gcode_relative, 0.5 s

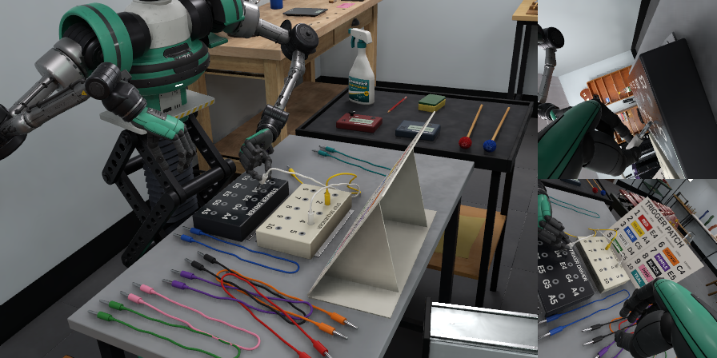R 368 -298 1043, -1 0 -100, 74 67 0, 18, tips 15 30 124, 21 63 125, 4 63 125, -12 64 122, -27 66 109. L 367 -16 889, 80 -49 -36, 51 86 -3, 2, tips 18 -35 125, 16 -58 126, 6 -45 62, -10 -43 56, -22 -42 51. Base. Camera 1230 -990 1550, -58 67 -46, 78 63 -7

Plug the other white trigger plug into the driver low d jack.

T2 G91 G1 X11.5 Y-9.6 Z16.6 A5.6 B9.7 C-0.1 S0.0
T2 M100 (thumb) -1.9 0.1 -0.1
